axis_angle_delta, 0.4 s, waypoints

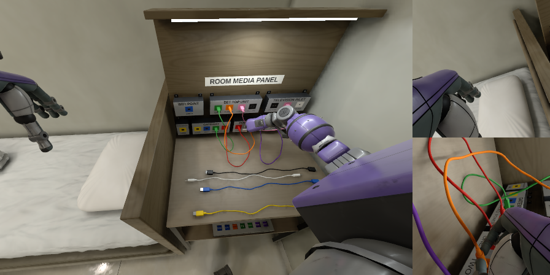R 526 -498 866, 59 -29 -75, 34 94 -10, 1, tips 18 34 107, 19 56 108, 7 45 63, -10 43 56. L 468 153 1187, 0 0 -100, -100 0 0, 96, tips 15 12 123, 21 -106 124, 4 -106 125, -13 -107 122. Base. Head -27 46. Camera 130 -36 1376, 62 -31 -72, -45 -89 0

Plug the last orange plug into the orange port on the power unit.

right position: 0.7 -0.4 0.0; rotation: -0.96 0.14 -0.25 0.5; gripper: 0.0; thumb: 0.2 2.2 -1.3; index: 0.5 -2.0 -1.4; middle: 0.0 0.0 0.0; ring: 0.0 -0.1 0.0
left position: 0.1 0.0 0.1; rotation: 0.61 0.74 0.29 0.2
base: 0.0 0.0 0.0
